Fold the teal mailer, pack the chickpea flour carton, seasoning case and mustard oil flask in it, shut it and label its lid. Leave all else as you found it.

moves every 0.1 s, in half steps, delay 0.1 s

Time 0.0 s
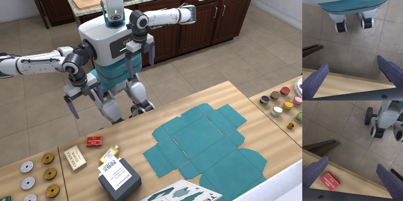C549 R426686401500600500573500569128e352628410 L488669448500600500573500569128e545619493

hold
R500494500 L500494500
R500482500e500482500 L500482500e500482500
R500466500e500466500 L500466500e500466500
R500454500e500456500 L500454500e498456500
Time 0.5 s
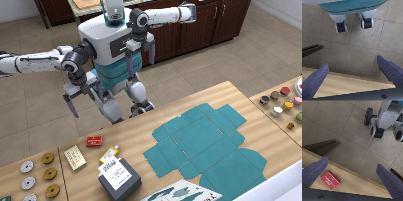C549 R426683400500600500573500569128e352626410 L488666448500600500573500569128e545617493

R500450500e500452502 L500450500e498454500
R500454500e500454502 L500454500e498456500
R500460500e500460500 L500460500e500460500
R500462500e500462500 L500462500e500460500
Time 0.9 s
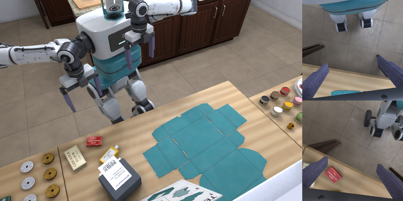C549 R426673401500600500573500569128e352616411 L488655448500600500573500569128e545608493

R500460500e500460500 L500460500e500460500
R500468500e500464498 L500468500e502464500
R500482500e500478496 L500484500e504476498
hold
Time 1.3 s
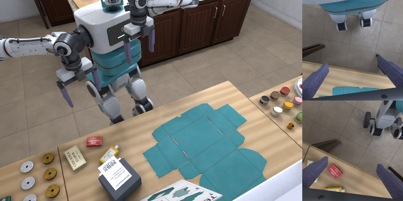C549 R426665401500600500573500569128e352608411 L488648448500600500573500569128e545599493

L500500500
R500500500
hold
hold
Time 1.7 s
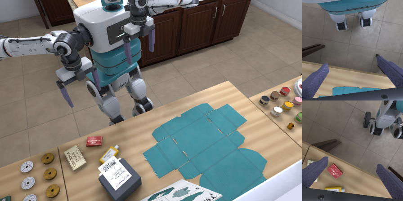C549 R426665401500600500573500569128e352607410 L488648448500600500573500569128e545598493

R502500500
R506500500500500498500
R514502497500500492500
R524504497499500488500e496510500
R532504494501498484500e498504502
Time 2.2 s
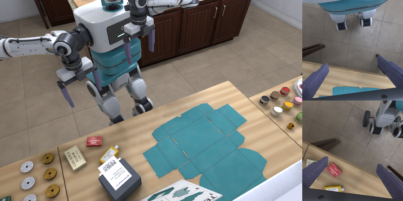C549 R428666400503600500573498569128e352608410 L488648448500600500573500569128e545598493

R542502494501498480500e498512498
R552500491499498476500e494518496
R560498489499498472500e496520496
R567494487498498468500e494522496
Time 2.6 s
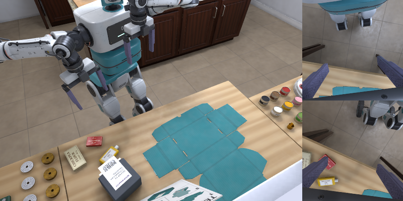C549 R437666399517599500571488570128e351610409 L488648448500600500573500569128e545598493

R575488484498498464500e496526494
R581482482496496460500e496528494
R587474478494496456500e496530494
R593464473492498452500
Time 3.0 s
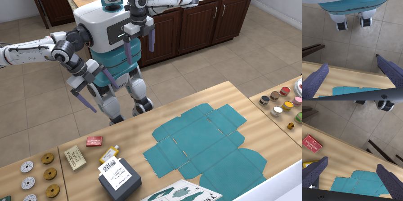C549 R453664395542591499564471572128e351615408 L488648448500600500573500569128e545598493

R592456467489498450500
R592448459485498449500
R590438451479498449500e509538484
R585430446473498447500e513540479
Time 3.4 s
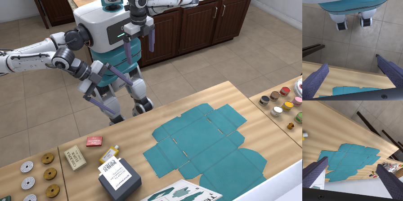C549 R472655388572569494549456576128e351622406 L488648448500600500573500569128e545598493

R581426440465498448500
R573422440457496448500
R565424447449496450500e523534479
R558426459444494455500e527532477
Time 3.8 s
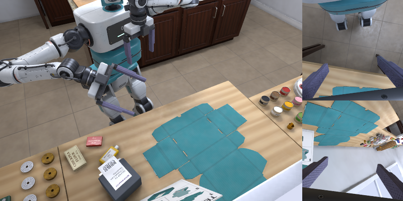C549 R490639376592534484530462588128e355632401 L488648448500600500573500569128e545598493

R553432481440492459500e531528476
R548440504436488463500e533526476
R544448532434482465500e539522478
R539454556432478467500
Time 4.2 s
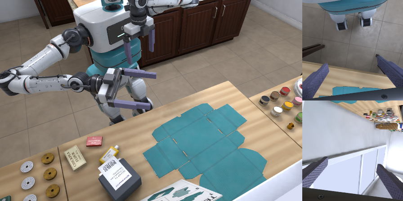C549 R502625372599496484516498599128e362638396 L488648448500600500573500569128e545598493

R536464582428474470500
R531472607424470472500
R524484625420468472500
R515498637418464472500
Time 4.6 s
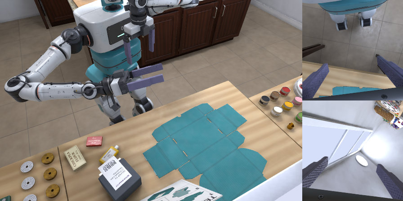C549 R510616389595472513502548588128e372642391 L488648448500600500573500569128e545598493

R507516642417460474500e557486475
R497534640413460476500
R489550631413460476500
R482570613413458478500e555474483
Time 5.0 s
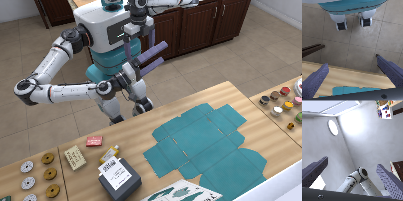C549 R512619419580477556497591541128e383640386 L488648448500600500573500569128e545598493

R476586589413456482500e555462485
R471598566415456486500e553456487
R470606540417458490500e548456492
R468608510420460494500e548454496
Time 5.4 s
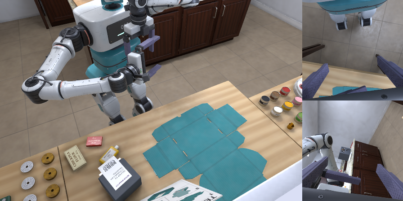C549 R507637440555514582508597478128e395633382 L488648448500600500573500569128e545598493

R469602484424460496500e540452498
R470594461426462500500e542450502
R471584443430466504500e536452504
R474570429434472507500e532454506
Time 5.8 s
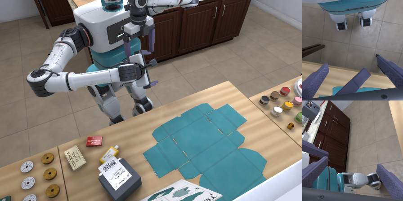C549 R501659438532560573526569432128e404623382 L487648448500600500573500569128e545598493

R476552419438474509500e530454508
R476538415442476511500e524460509
R480526413448480511500e523460511
R482514417454484510500
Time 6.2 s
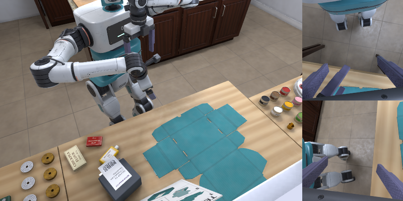C549 R495672421515589543538535414128e410614383 L488648448500600500573500569128e545598493

R484504425458488510500
R487496433464490510500
R487492445470492510500
R490492454476494507500
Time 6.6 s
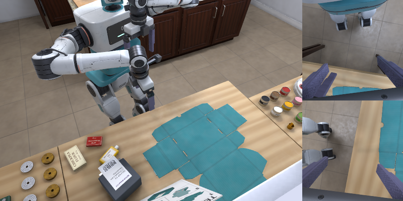C549 R491673404505599514546511412128e413607385 L488648448500600500573500569128e545598493

R492492466482496505500
R495496480488498503500
R497498490
hold
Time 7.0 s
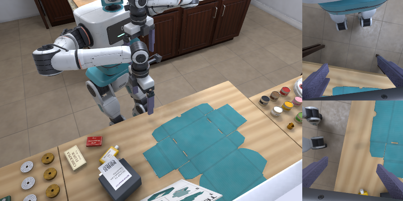C549 R489672396500600500548500413128e414604386 L488648448500600500573500569128e545598493

hold
hold
B503500505
B511500518
R504502500 B523501536
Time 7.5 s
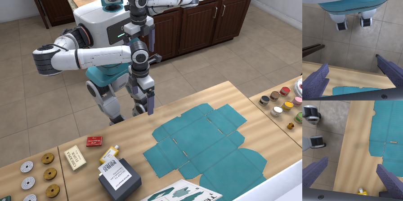C549 R490671396501600500549500413128e415604386 L488648448500600500572500569128e545598493

R506502500500498502500 B532502551
R506502500 B537502558
L502500502 B537501557
B532501550
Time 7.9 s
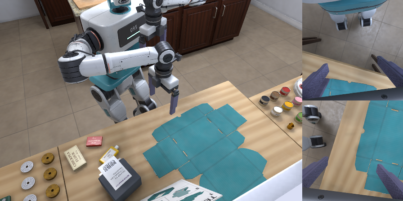C549 R515672395500600500561500421128e442604375 L506648446500600500562500578128e556598499

B522501536
B510501517
R494498500 L496498500 B504500496
B506500478
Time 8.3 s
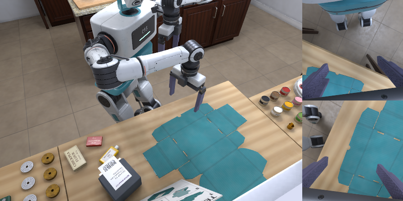C549 R535672397499600500570500428128e465604369 L520648447499600500553500585128e564598505

B513499463
R502502498500502500500 L502502496 B520499450
B525499439
R498500498 B528499433
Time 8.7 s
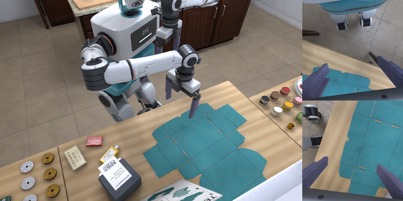C549 R528672387500600500561500421128e456604366 L519648438500600500561500579128e568598491

B528498432
B527498435
B524499442
B519499452
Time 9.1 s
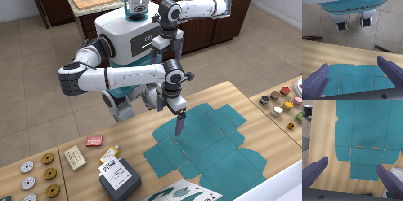C549 R514672367500600500544500410128e439604362 L515648419500600500576500565128e575598462

B513499466
B506500483
R502500502
L502500504
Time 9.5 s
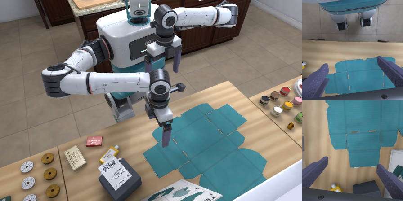C549 R505672359500600500534500406128e430604362 L511648410500600500583500556128e576598446

hold
R500500498
hold
hold
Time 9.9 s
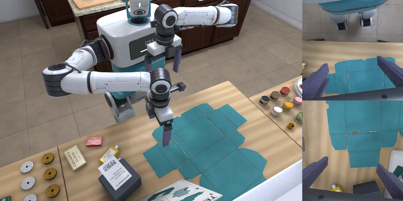C549 R506672359500600500534500406128e430604362 L512648411500600500582500557128e576598446

R502500498500500500460 L506502498500496500460
R507508484500500500460 L541516486500480500460e523490525
R514516469500500500460 L579532476500460500460e544494542
R520518465500500500460 L599538471500450500500e552512539
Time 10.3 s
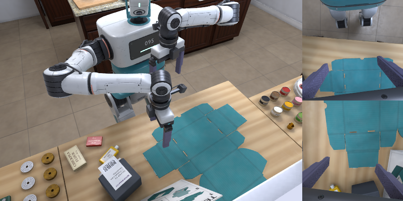C549 R506673357500600500534500406110e431605362 L518650409500600500576500565128e578597448

R522516463500500500460 L599538469500450500460e548522534
R520516461500500500460 L596538467500452500460
R518518463500500500460 L597538469500450500460
R518518463498500500460 L597540469500450498460
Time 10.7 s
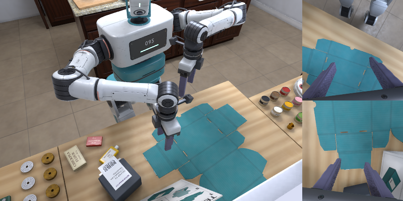C549 R511676349500600500534500406050e436607361 L539659402499600501546500589088e588601456

R520518463498500500460 L597538469498452498460
R520516463500502498478 L597538469498452498460
R520516463 L597538469500450498460
R518516461 L597538469500450500460
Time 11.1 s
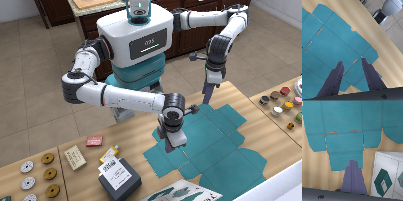C549 R515680341500600500533500406000e442610360 L560667395500600500510500599048e595607461

R518518463 L597538469500450500460
R520520465 L597538469500450498500
R518522465 L597538469498452498500e502514494
R516526467 L595538469498452498500
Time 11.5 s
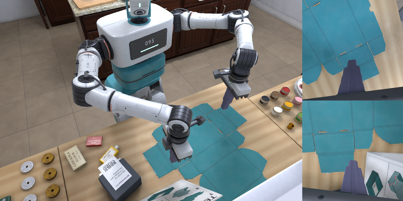C549 R519684333500600500533500406000e449614360 L582676388499600501472499596000e597612461

R515532473 L595538469498452498500
R511538481 L593544469500452498500
R505542488 L585552470500456498500
R502544494 L557574479498470498500
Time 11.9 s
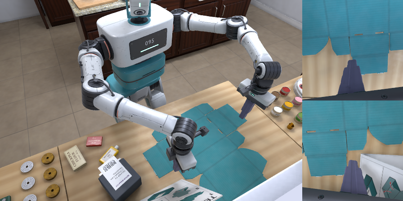C549 R522692327500600500533500406000e454618361 L602685382499600501439499580000e596617457

R500542498 L529586489498484498500
R500524500 L512560493
L502520496
hold
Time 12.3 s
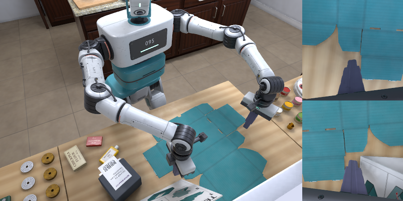C549 R522699327500600500533500406000e455622360 L609699380500600500431500572000e594626453

hold
hold
hold
R502524500 L496522498
R506546500 L494544496
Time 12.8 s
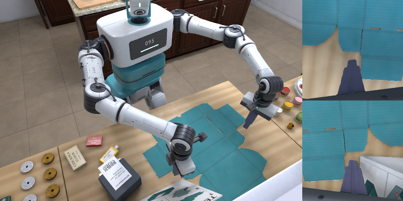C549 R522699327500600500533500406000e455622360 L609699380500600500431500573000e594626453

R506548502 L496548496
R504532502 L498534496
R502516502 L498516500
R502506500 L498506498
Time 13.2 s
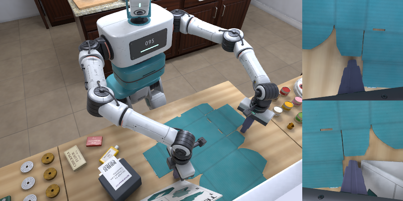C549 R523707327500600500533500406000e457627360 L608707379500600500431500573000e593630452

R512502505 L490502493
R521502511 L479502487
R517502511 L481502489
hold
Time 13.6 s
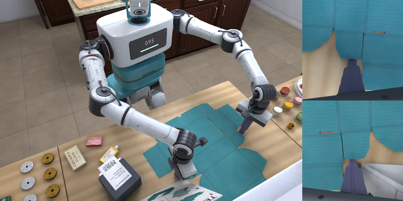C549 R525708328500600500533500406000e459627361 L606708378501600500431500573000e592631451

R508502506
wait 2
R508500506 L492500494
R508496506 L492494494
R508486508 L490486495
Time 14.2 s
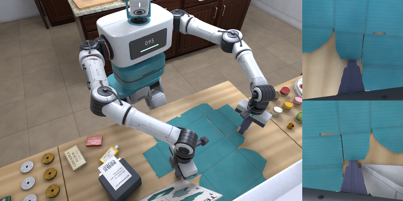C549 R525708328499600499533500406000e459627361 L606708378501600501431501573000e592631451

R510476507 L490476495
R512472507 L488472493
R514472509502498498500 L486472491
R521466515 L477468485
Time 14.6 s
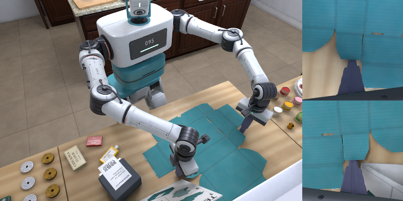C549 R526704328499600499533499406000e459625361 L605704378501600501431501572000e592629451

R531462520 L469464480
R541468526502492496500 L459468474498508506500
R547480528504484492500 L452480470496516508500
R552496531509482484500 L448496467491518514500
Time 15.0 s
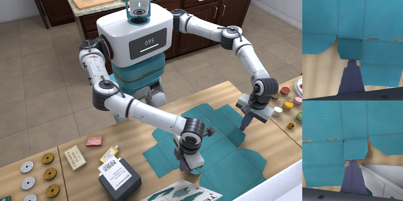C549 R530696331499600499535499406000e462622363 L601696375501600500432500574000e589625448

R547504528513484479500 L454504468485516521500
R543504524515484475500e494514494 L461504472483514523500
R541508524515486473500e488518493 L461508474481514523500
R539518522513490473500e482526491 L461518474481512525500
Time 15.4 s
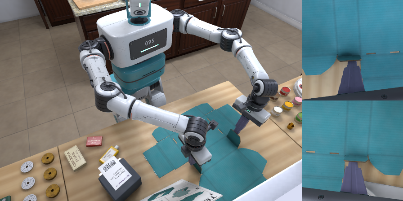C549 R540695337513599508547501412000e463624363 L591695368487599492442499581000e589627448

R537526522513492473500 L465524476483508525500
R531532520513496477500 L469532480485504521500
R527534517511498481500 L473536483489500517500
R519530511507500490500 L481530489495500510500
